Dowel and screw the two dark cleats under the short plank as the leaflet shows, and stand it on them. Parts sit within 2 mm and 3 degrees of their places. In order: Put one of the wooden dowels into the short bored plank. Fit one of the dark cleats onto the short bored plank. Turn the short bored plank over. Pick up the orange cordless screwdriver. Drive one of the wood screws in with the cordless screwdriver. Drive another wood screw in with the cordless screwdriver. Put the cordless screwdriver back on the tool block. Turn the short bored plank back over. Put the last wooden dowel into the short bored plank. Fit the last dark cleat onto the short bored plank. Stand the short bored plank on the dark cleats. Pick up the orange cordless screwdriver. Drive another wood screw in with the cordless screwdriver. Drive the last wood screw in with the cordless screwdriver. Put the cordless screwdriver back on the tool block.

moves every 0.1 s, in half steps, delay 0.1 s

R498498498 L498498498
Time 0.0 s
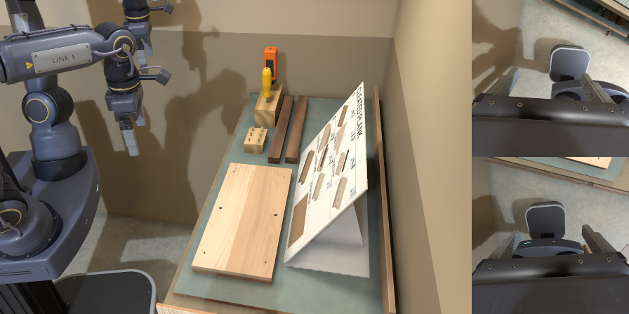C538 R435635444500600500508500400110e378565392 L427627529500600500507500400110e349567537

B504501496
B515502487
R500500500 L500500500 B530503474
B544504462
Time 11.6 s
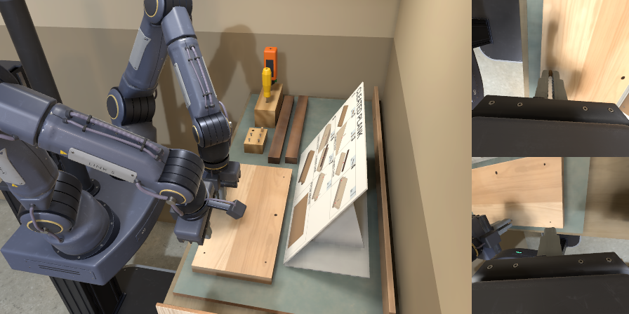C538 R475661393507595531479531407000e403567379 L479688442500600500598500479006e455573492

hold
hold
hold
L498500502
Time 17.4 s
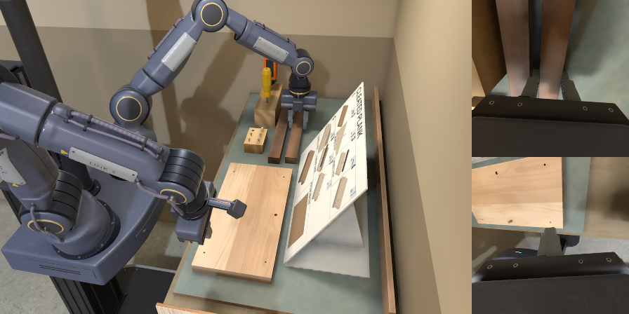C538 R476661393507595531479531407000e403567379 L540695538500600500598500479036e475593532

hold
hold
hold
hold
hold
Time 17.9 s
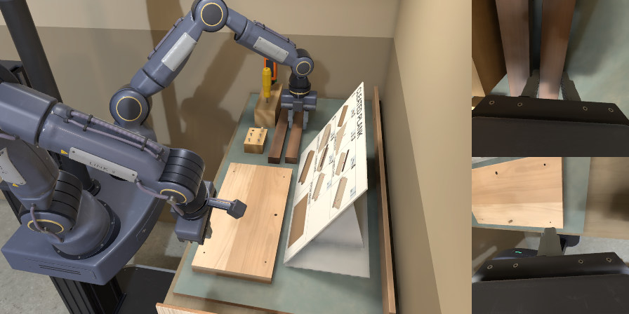C538 R476661393507595531479531407000e403567379 L540695538500600500598500479036e475593532

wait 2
L498496500
L498484500
L498468500
R496498500 L498444498
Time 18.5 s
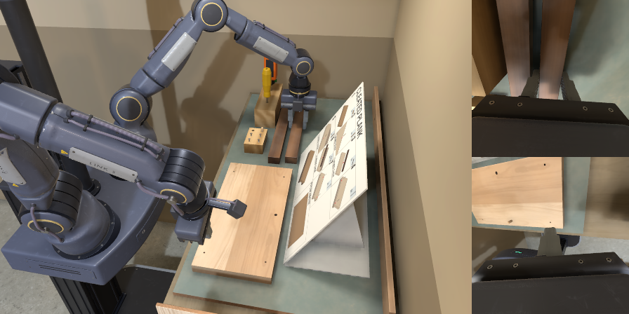C538 R476661393507595531479531407000e403567379 L540694538500600500598500479036e474593532

L498428496
R496500500 L490428481
R496500500 L480446458
L467468427
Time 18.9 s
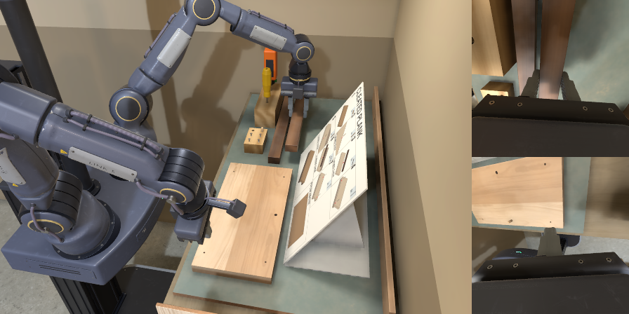C538 R475661394507595531479531407000e403567379 L539682536500600500598500479036e469587531

L454486404e472470479
L447494393
L445496389
L443496391
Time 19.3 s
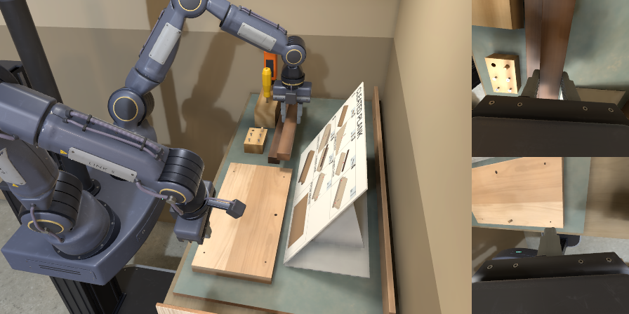C538 R475661394506595531479531407000e403567379 L531678518500600500598500479036e463580526

L441498391
L441496391
L437496392
L438496396
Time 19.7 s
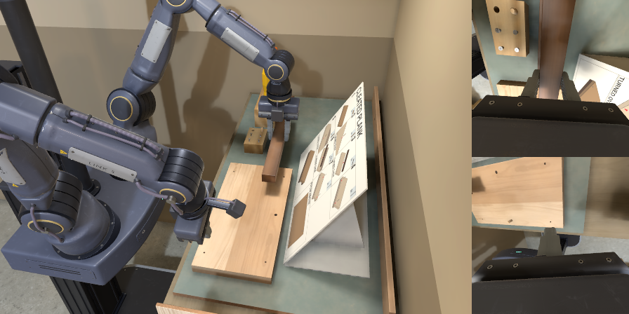C538 R475661394506595531479531407000e403567379 L519678496500600500598500479036e458575519

L434498396
L434498398
L434498400500502500500
L430496398
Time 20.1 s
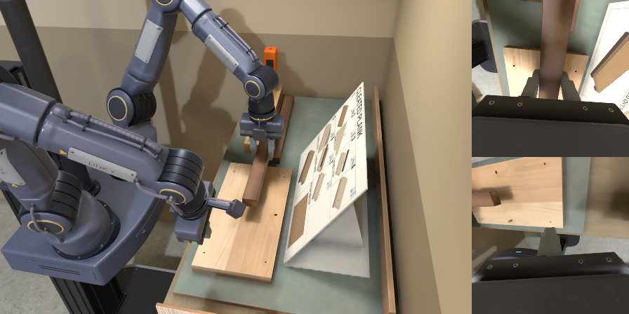C538 R475661393507595531479531407000e403567379 L506678474500600500598500479036e455573512

L428498400e496496460
L431500406
L436504416
L447508433
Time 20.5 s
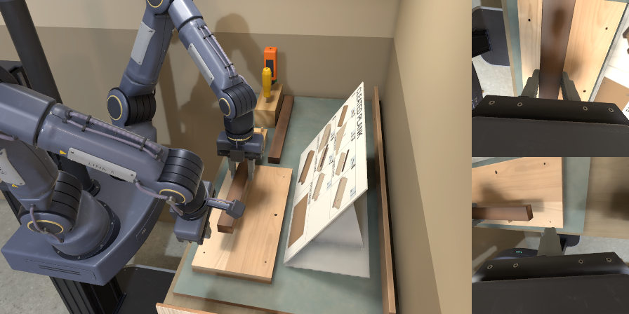C538 R475661393507595531479531407000e403567379 L492678454500600501598500478036e454572503

L459512450
L471512467
L480510480
L491504491
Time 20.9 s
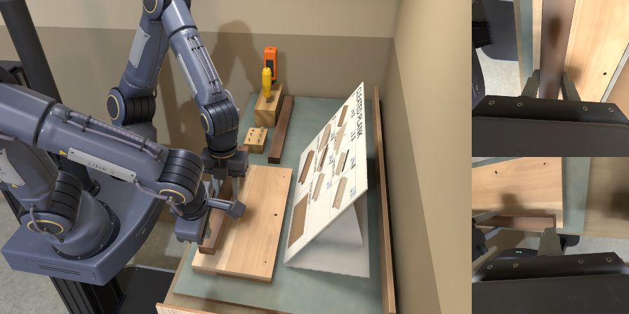C538 R475662393507595531479531407000e403567379 L483680442500600501598500478036e454572495

hold
hold
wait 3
L498498504
hold
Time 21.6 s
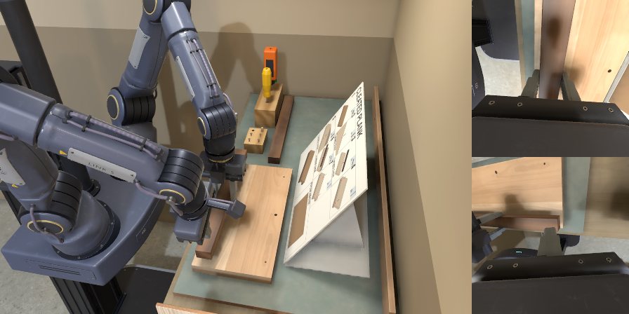C538 R475662393507595531479531407000e403567379 L482681441500600500598500478036e454572494

hold
hold
L496498502
L490498503498500500500
L488498503
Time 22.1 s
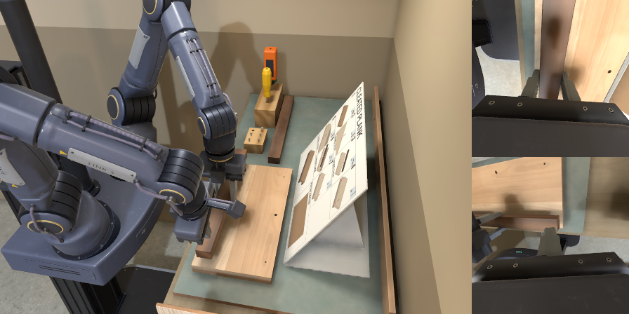C538 R475662393507595531479531407000e403567379 L482681441500600500598500478036e454572494

L486498503
L488498503
L488500503
L488504505
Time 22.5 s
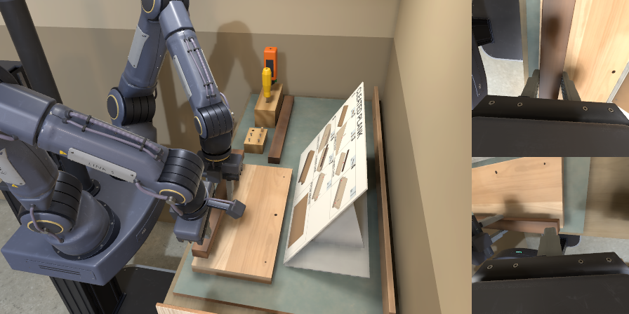C538 R475661393507595531479531407000e403567379 L480682441500600500598500478036e453572495

L492506503
L498508502
L500510500
L498510502
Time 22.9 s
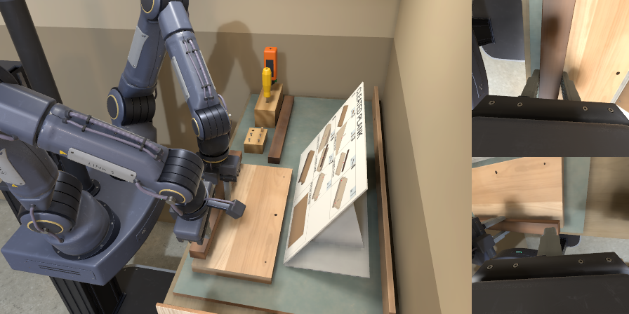C538 R475661393507595531479531407000e403567379 L479683442500600500598500478036e453572494

L498510502
L498508502
L498510502
L498514502
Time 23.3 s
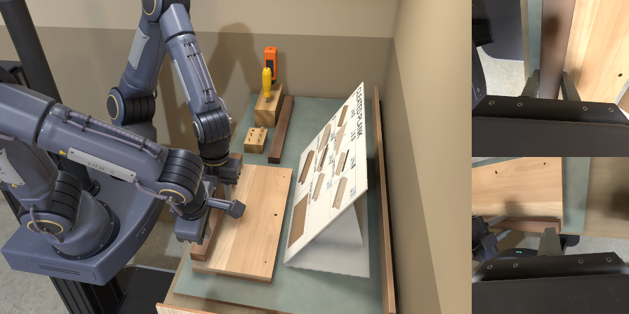C538 R475661393507595531479531407000e403567379 L479685442500600500598500478036e454572493

L498516502
L498518502
L498520502
L498522502
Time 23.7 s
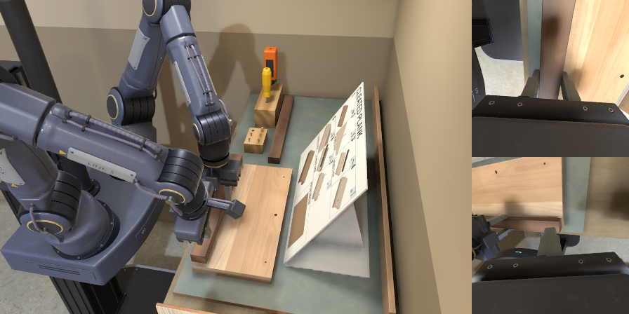C538 R475661393507595531479531407000e403567379 L479686442500600500598500478036e454573492

L498526502
L498526502
L498528502
L498530502
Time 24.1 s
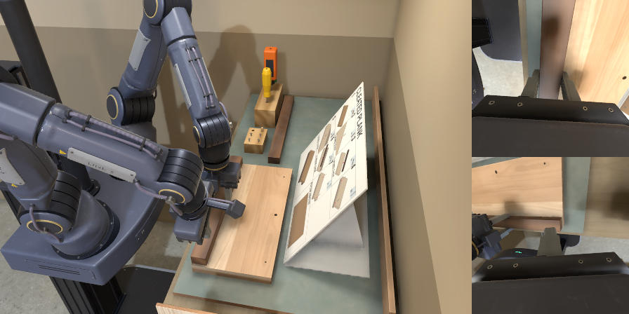C538 R475662393507595531479531407000e403567379 L479688442500600500598500478036e455573491

L498530502
L500498500
R500500500 L500498502
hold
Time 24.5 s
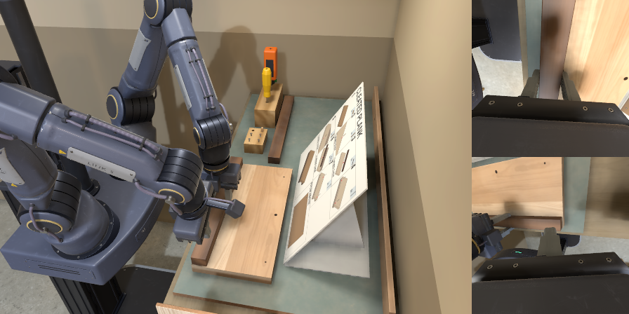C538 R475662393507595531479531407000e403567379 L479689442500600499598500478036e455574491

hold
hold
hold
hold
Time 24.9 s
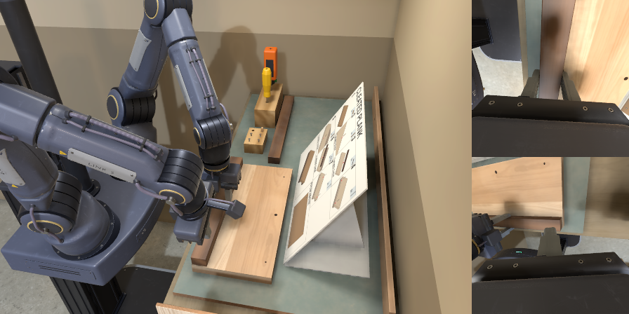C538 R475662393507595531479532407000e403567379 L479689442499600500598500478036e455574491

R494516499 L498500502500500498516
R487536495
R479562490
R475574486
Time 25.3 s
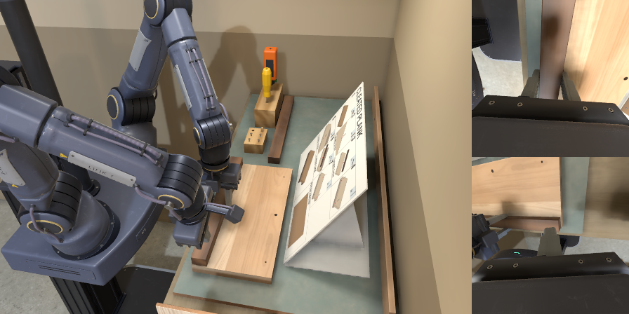C538 R474665393507595531479531407000e404568378 L479689442500600499598500478036e455574491

R477566488 L498500502
R483542492
R492520497 L498490504
R496506500 L499476506
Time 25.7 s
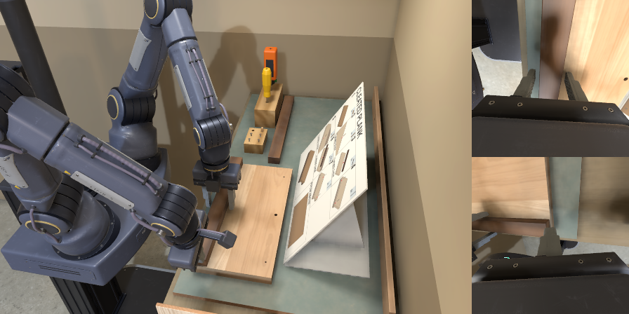C538 R470678390506595531479532407000e409569377 L479689442500600500598500478052e455573491

L501456512498506500500
L504446522496514498460
L510454545493534495460
L517474567491554493460
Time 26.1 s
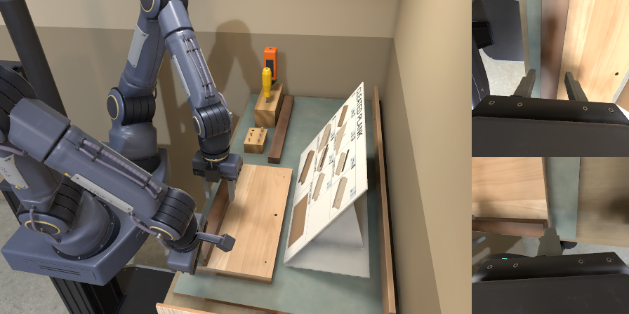C538 R470679390507595531479532407000e409569377 L479681444500600498596499474052e452571497

L522490582487568491460
L523498588485576491465
L523502590485580489500
L523502588487580489500
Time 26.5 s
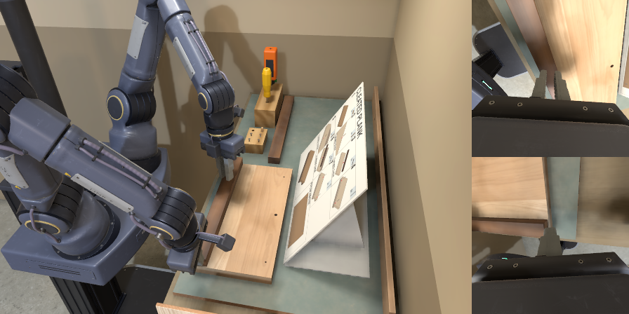C538 R470679390507595531479532407000e409569377 L484678459503599488575490435006e447569515

L522502586487576489500
L520502582487574491500
L520502582487574491500
L520500586487578489500
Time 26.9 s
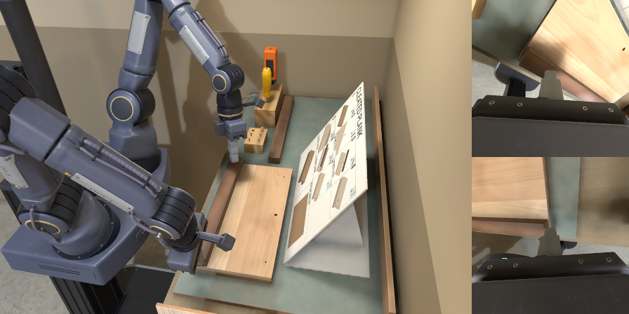C538 R470679390507595531479532407000e409569377 L489679477501597477530478407000e443570529

L515500573489566491500
L509500551491548493500
L505500528496526496500
L501500510500510498500
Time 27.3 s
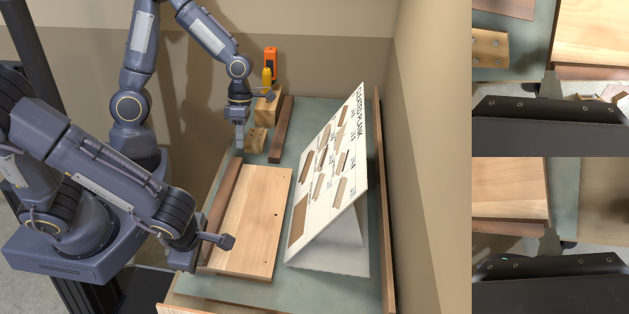C538 R470679390507595531479532407000e409569377 L492679492494595469484469406000e441572535

hold
hold
L498498500
hold
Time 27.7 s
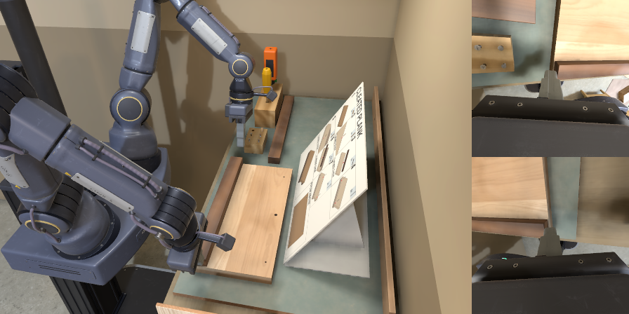C538 R470679390507595531479531407000e409569377 L493679493494595470480469407000e442572535

R498506500 L498506500
R500528500 L500528498500502500500
R500552502 L500552496
R500566502 L499566494
R499566506498498498500 L497564492
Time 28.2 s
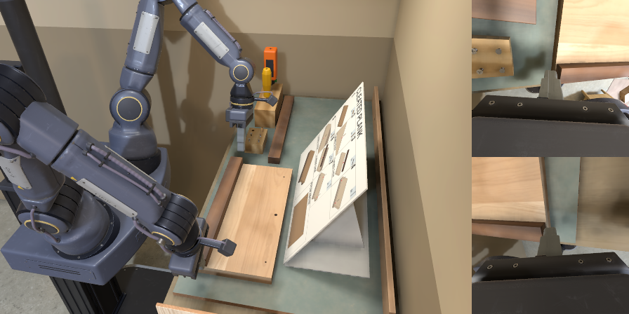C538 R470684390506595531479532407000e414571376 L493685493493595470479469407000e446574536

R499546512 L495544486
R502522518 L494522482
R502506520 L492506481
R502498520 L494498480
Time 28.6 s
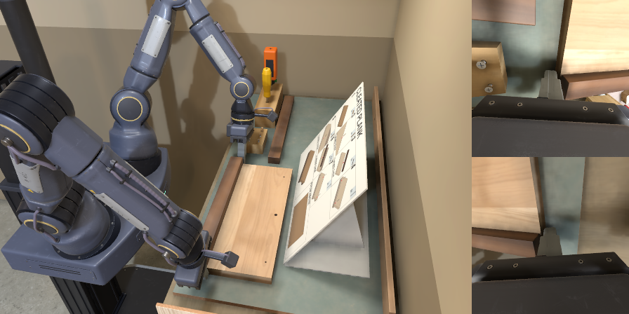C538 R471695393507595530480531407000e422574375 L492695490493595470479469407000e455578535

R502488520500500496500 L492486481498500496500
R502474522501500492500 L492472481495502492500
R500452522502500484500 L490450481492502485500
R496434522502498476500 L488434479490502479500
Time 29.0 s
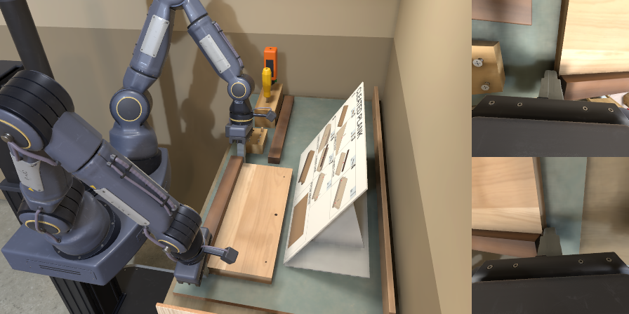C538 R471693393508596527480528406000e420573377 L492693490496596471479471407000e452577534

R492422521499498470500 L486422479487502473500
R492416521499498466500 L486414477487502467500
R492412521501498464500 L486412477485504465500
R492412519501498468500 L484412477487504469500
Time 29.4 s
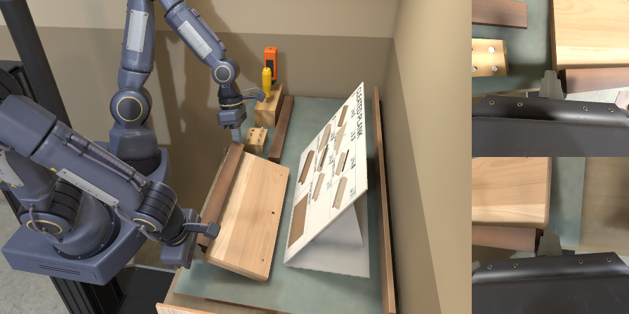C538 R470679393526594522485527405000e400567378 L491679490514594469474473407000e433569534

R492414519502498480500 L484414475
R492418519508496499500 L486420475492502503500
R492432519514498525500 L486434475497504528500
R496450518519498546500 L486452475503504550500
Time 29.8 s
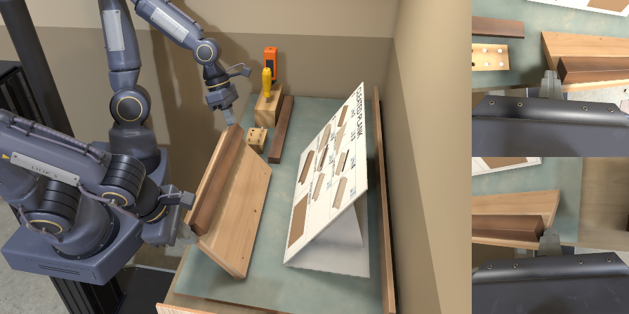C538 R468663392537591520488526404000e379568379 L489662489525591467471474408000e413566532

R498468518520498562500 L490470475506502566500
R502484518523498566500 L494484476507502570500
R506494518525498566500 L496494476505502568500e644536512
R514502517522500556500 L504502476504500558500
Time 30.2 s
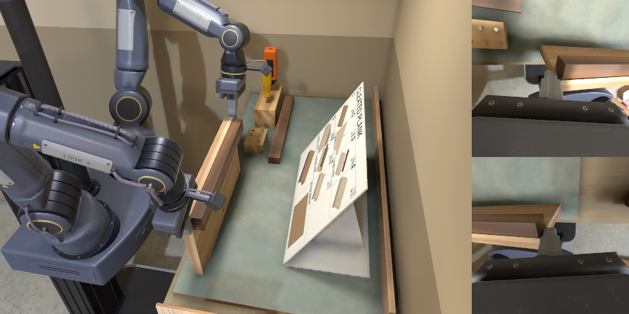C538 R466656392498596528476527407000e396567378 L488656489485596475482473405000e431569534

R524512516518500538500 L518512474500500542500
R536520515514500523500 L529518471497500526500
R545518512511502509500 L537518468
R555520511508502497500 L545522467492498501500
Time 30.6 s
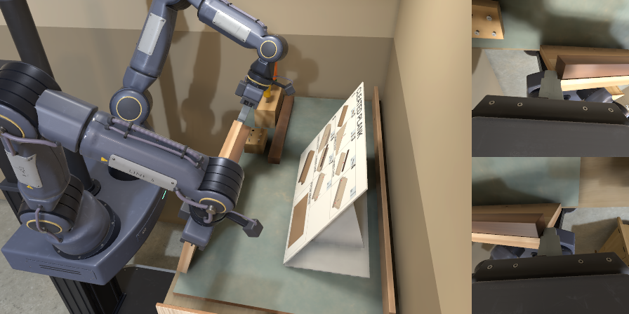C538 R471659390468588535468525409000e420571378 L492659487456588481490475404000e455577534

R565532508505500485500 L555534467491498489500
R571542507502500476500 L559546464488498479500
R567552508501500470500 L555556467487500471500
R563558510499500466500 L549564467487500469500
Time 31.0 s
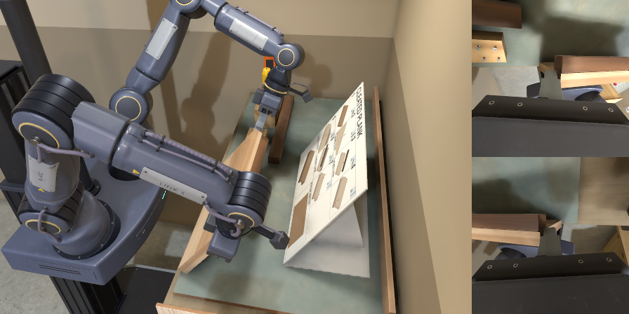C538 R483666388473590535470526408000e430576378 L505665484462590480489474404000e464583532

R553562511499500466500 L539568470487500471500
R544560514501500468500 L529568471487500473500
R534554517503500472500 L522560474488502475500
R526540518504500478500 L512546475490502481500
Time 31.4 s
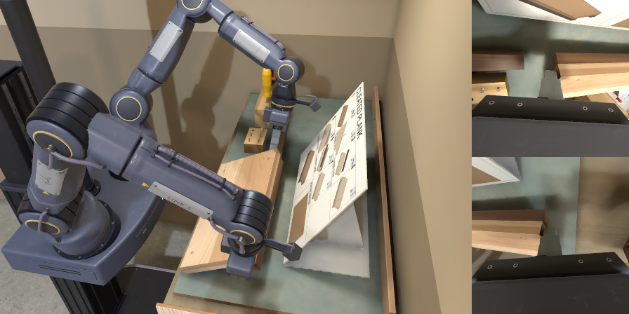C538 R494680385494595530476527407000e434579376 L516679482482595475484472405000e467586532

R518528518504500482500 L506536477490500485500
R513520515505498485500 L502526482491502489500
R507506507505498491500 L499512492
R500498498 L500502502
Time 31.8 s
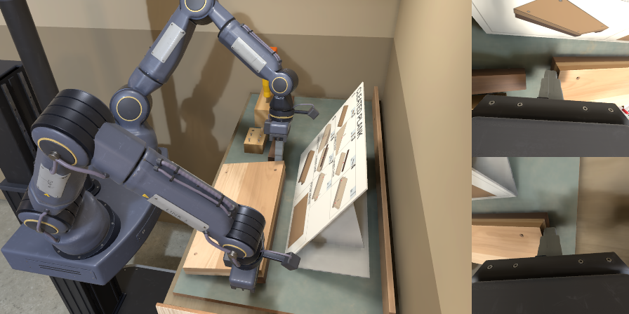C538 R498688385505596528479528406000e436581375 L520688481493596472480471406000e469587533

R499498488 L501502510496500500500
R496496484 L501502514
R495496490 L499498510
hold
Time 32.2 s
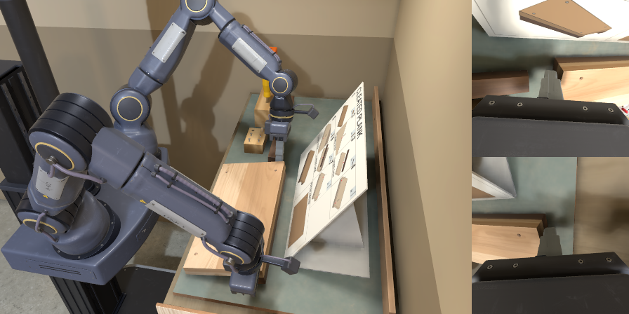C538 R498688383506595530480531407000e435581373 L520688483493595470479469407000e469588535

hold
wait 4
L498498498
hold
hold
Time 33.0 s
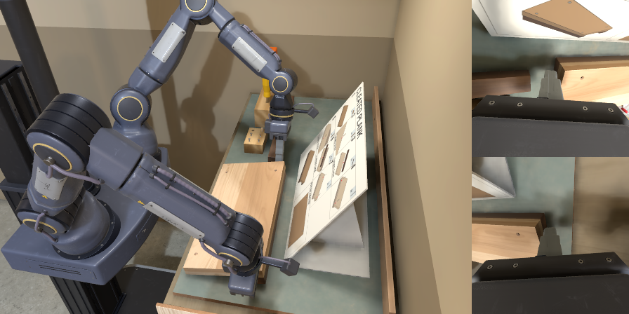C538 R498688382506595530480531407000e435581373 L520688483493595470479469407000e468588535

hold
R498480498 L498480502
R498458496 L499460506500498500540
R491430495 L498434518502488502540
R482410496 L499420534504476504540e452468507
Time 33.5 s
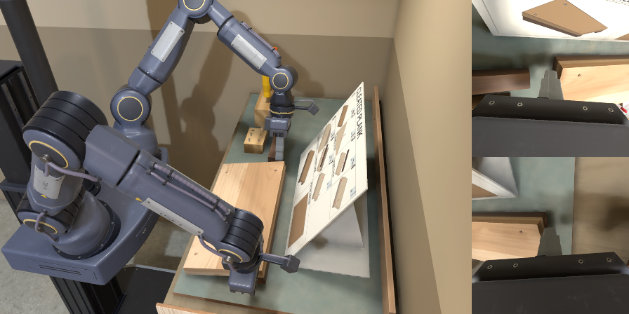C538 R498684382506595530480531407000e433579373 L520684484493595470480469407000e466586535

R466398497 L497416557509454505540e440462506
R452398501 L493424573513436507540
R442400500 L492428583515424509540
R438404500 L492432585515420511531
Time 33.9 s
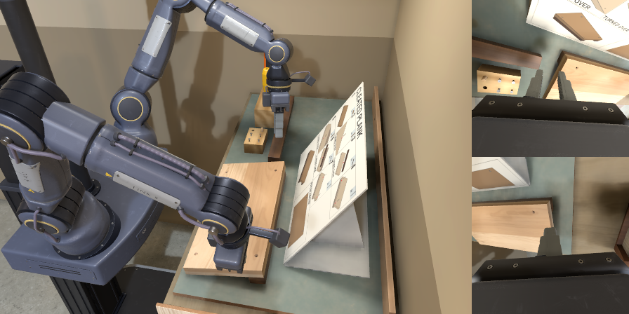C538 R492665381507595530480531407000e419572375 L520668494499597474510474404034e454578536

R433412496 L492434585515420511500
R429420493 L492432587515420511500
R418440484 L490434585515420511500
R405458473 L490432587515420511500
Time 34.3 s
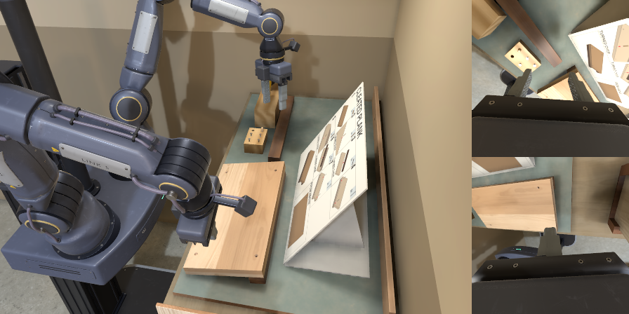C538 R478646381507595530480531407000e400568377 L518654512503599485562486423065e443572535

R396472466 L491436589515424509500
R402480465 L493442595515434507500
R423486473 L496456603511454505500
R446490481 L501472612506472503500
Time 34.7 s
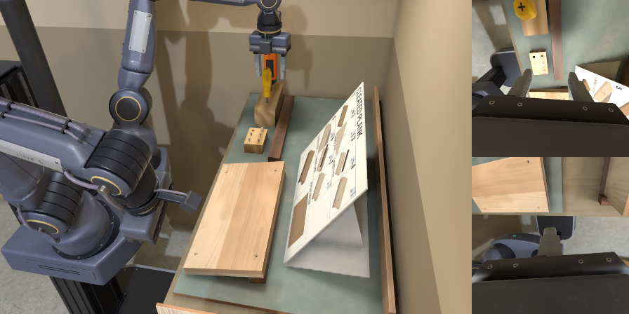C538 R458639374507595530480531407000e381567379 L517641531502600497594497466065e438571534

R473494491 L506484620
R490498497 L508488626
L508490626500500500500
L507492618
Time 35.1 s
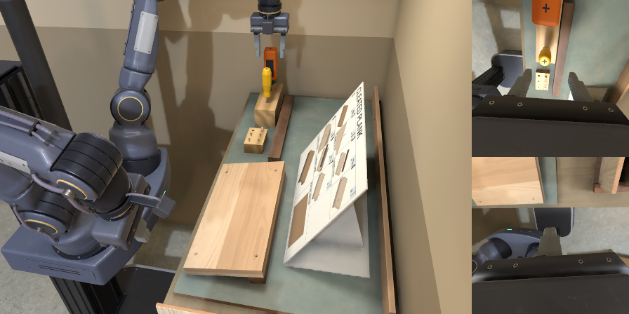C538 R451638372507595530480531407000e375568381 L518636556500600500598500478065e442573537

L505492590
L502494562
L499496530
hold
